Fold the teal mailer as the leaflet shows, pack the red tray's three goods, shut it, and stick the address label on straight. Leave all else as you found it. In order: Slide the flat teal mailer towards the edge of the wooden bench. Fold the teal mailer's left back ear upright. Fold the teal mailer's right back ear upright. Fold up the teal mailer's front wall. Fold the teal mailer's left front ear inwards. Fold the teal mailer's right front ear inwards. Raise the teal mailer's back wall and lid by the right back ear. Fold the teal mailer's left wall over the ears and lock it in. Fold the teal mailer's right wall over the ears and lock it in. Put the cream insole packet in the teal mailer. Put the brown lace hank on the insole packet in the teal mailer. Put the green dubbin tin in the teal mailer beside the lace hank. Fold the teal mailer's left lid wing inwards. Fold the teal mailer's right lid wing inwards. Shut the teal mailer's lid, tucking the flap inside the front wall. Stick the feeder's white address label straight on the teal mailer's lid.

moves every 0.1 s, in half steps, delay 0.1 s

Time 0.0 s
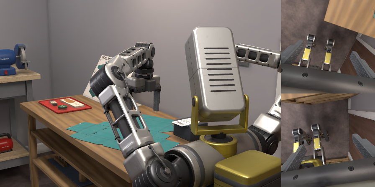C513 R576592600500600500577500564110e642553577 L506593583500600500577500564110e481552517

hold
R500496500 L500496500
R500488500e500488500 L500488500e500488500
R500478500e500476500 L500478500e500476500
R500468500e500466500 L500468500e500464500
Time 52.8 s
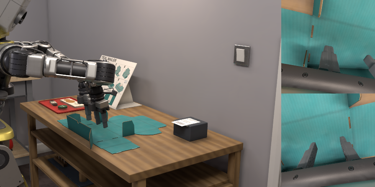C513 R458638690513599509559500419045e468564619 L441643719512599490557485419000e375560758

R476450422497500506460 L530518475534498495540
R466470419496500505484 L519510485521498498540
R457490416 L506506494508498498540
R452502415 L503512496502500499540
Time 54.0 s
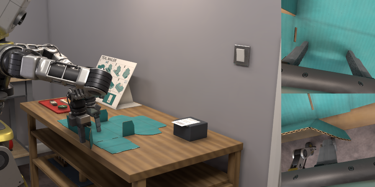C513 R441647654509599506558499419000e466567590 L446652713515598510558500418090e388563746

hold
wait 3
R504502503
hold
hold
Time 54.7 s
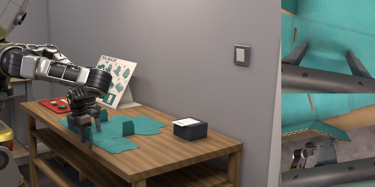C513 R442647654509599506558499418000e466567590 L446652713514598510558500418090e388564746

hold
R522514486
R547526473
R566520478
R572504495
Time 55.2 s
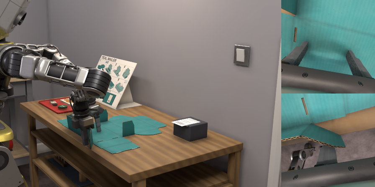C513 R446650651509599506558499419000e465567586 L446652713514598510558500418090e388564746

R570496517
R562494530501500502500
R550494543505500509500e510490527
R541494555508500516500
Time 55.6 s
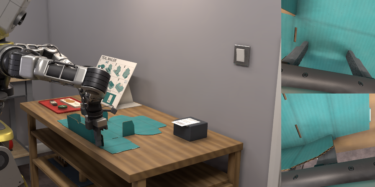C513 R460650653508599506558500419000e465565585 L446652713514598510558500418090e388564746

R523496565510500519500
R506496570510498519500
R491496564510498519500
R480496556510498519500
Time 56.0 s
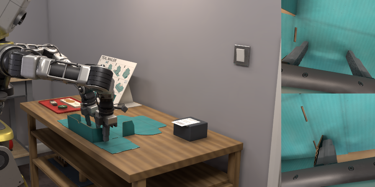C513 R465648666496599513558513419000e467565593 L446652713514598510558500418090e388563746

R470502546508498519500
R463506538508498519500
R461508528508498516500
R459508517507498512500
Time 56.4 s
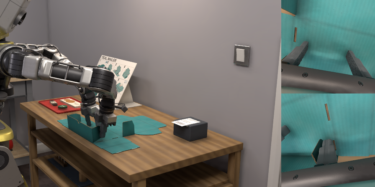C513 R459648676482597519556526421000e467568599 L446652713514598510558500418090e388563746

R462508509503498510500
R468508504
R478506501
R486504499
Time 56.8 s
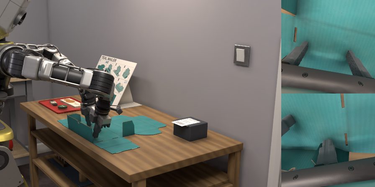C513 R451649678475594521555532423000e467570600 L446652713514598510558500418090e388563746

hold
hold
hold
hold
hold
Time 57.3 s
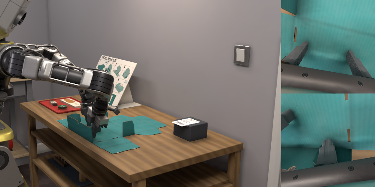C513 R449649678475594521555532423000e467571600 L446652713514598510558500418090e388563746

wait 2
R504500500
R525492500499500498500
R548482504499502494500
R565468529494504485500e508470528
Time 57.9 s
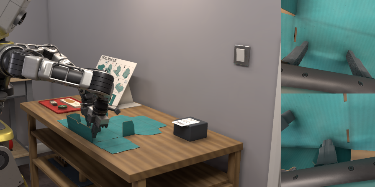C513 R451649678476595521555531423000e467570600 L446652713514598510558500418090e388563746

R574456549489504476536
R574448549487502471500
R570450533487502468500
R571452523488502470500
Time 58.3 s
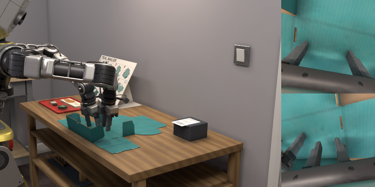C513 R465640685491598515557518420036e469563609 L446652713514598510558500418090e388563746

R578456522490502473500
R585474523492502481500
R588498521497500490500
R574534519 L500526500
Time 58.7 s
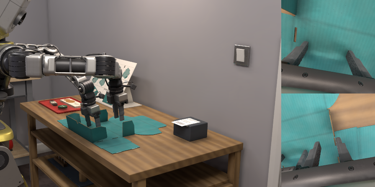C513 R481631690510599508558501418036e469558617 L446652713514598510558500418090e388563746

R555560518499500498479 L500530500
R531562515 L500532500
R514548509
R506528503
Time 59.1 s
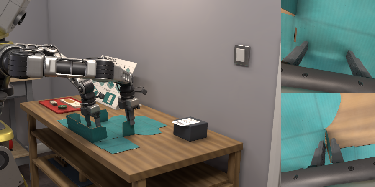C513 R493639694512599507558499418015e467564624 L446652713515598510558500418090e388564746

R503512501
hold
hold
hold
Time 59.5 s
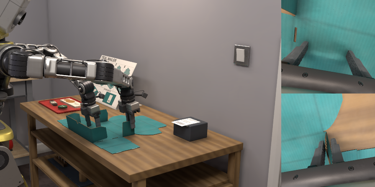C513 R493642694512599508558499419015e466565625 L446652713515598510558500418090e388564746

hold
R504504503
R504506503
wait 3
R503504501501500502495
hold
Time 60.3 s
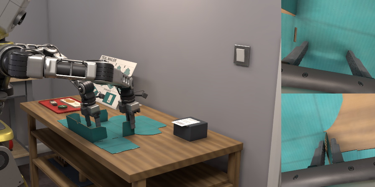C513 R493643694512599508558499419015e466565625 L446652713514598510558500418090e388564746

R503504501500500500497
hold
R504504500498500501497
hold
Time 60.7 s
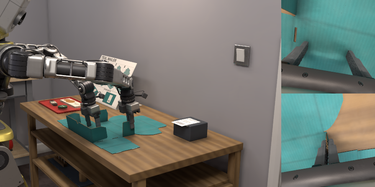C513 R493643694512599508558500419004e466566625 L446652713514598510558500418090e388564746

hold
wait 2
R506504499498500501504
R503500496499500498500
R499496494501500497500
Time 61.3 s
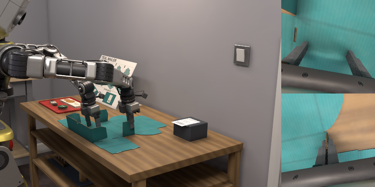C513 R493643694512599509558500418002e466566625 L447652713515598510558500418090e388564746

R492490489503500494500
R481484481504500491500
R469482476506498490500
R461482473506498490500e508474455
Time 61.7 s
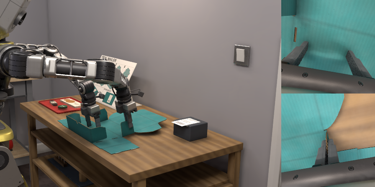C513 R491641692520597513557500418003e468563619 L447652713514598510557500418090e388564746

R456488469506496490504 Le503510494
R451496467506496490500 L498532505
R449506468506496490504
R450516470507496492504
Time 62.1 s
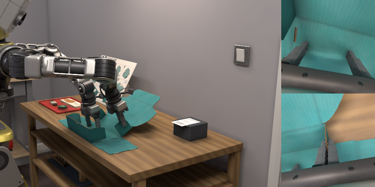C513 R484638687530593520557500418003e469560609 L447652713514598509556500417090e388563745

R453528471505496493500
R456536473503496494500
R463542477502498495500
R471544484
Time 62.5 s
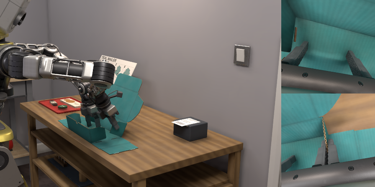C513 R476640681540588528557500418003e469562602 L447652713515598510557500417090e388563745

R480546488
R485546492496496505504
R491540496497496506504
R497528499
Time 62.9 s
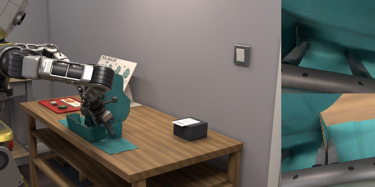C513 R472645678541587528557500418003e468566601 L447652713515598510557500418090e388563745

R499522503
hold
hold
hold
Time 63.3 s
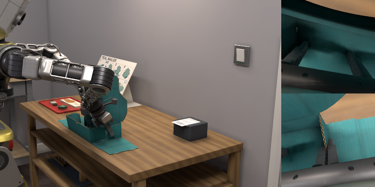C513 R471647678540587528557500418003e468567601 L447652713515598510557500418090e388563745

hold
R503514505497498504490 L498496505
R503516505 L498458505
R501520502 L502422504
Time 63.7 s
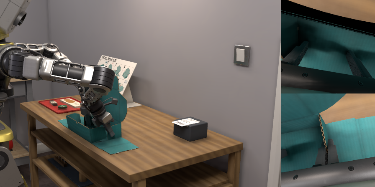C513 R472647679539588528558500419002e468567601 L446650713514599510557500418090e388562746

R499526498 L496412502500500500460
R499528498 L477426508499500503460
L453444514497500504460
L432468518496502505460
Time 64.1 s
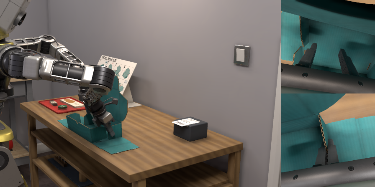C513 R472647679539588528558500418002e468567602 L442633714514599510557500418042e385552750

L421490522495502507460
L416500525495502507487
L422504524497502506500
L455516517498502505500
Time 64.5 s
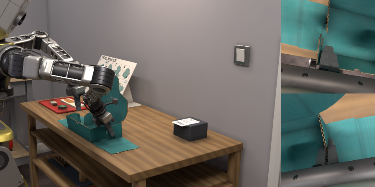C513 R472647679539588528558500418002e468567602 L425630719510599506556499417000e373548760

L493530513
L517534511e514510492
L523526513e514508492
L517506511
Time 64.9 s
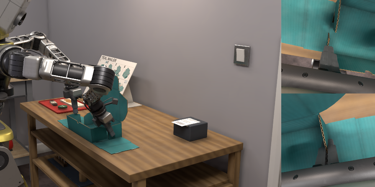C513 R472647679539588528558500418002e468567602 L424634722509599506555500417000e370549762

L508488516
L496482548497500506500
L479490584492500511500
L471506602490500512500
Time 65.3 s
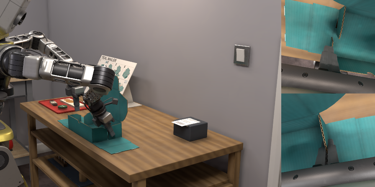C513 R472647679539588528558500418002e468567602 L423632729506600504555500417000e368548763

L466518602492500511500
L463534597
L462546591
L461550589
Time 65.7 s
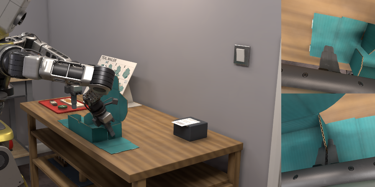C513 R472647679539588528558500418002e468567602 L416637750500600500555500417000e355551769

L463548583e464518510
L478532553
L494512519
hold
